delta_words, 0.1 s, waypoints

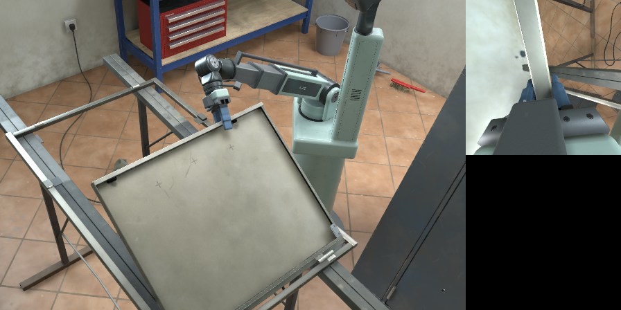R 24 1112 1368, 30 64 -71, -42 75 51, 34. Camera 2320, 3 67 74, 100 -5 0

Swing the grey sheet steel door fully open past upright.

R right 13 up 34 near 15 tipaway 1 tipleft 1 close 4
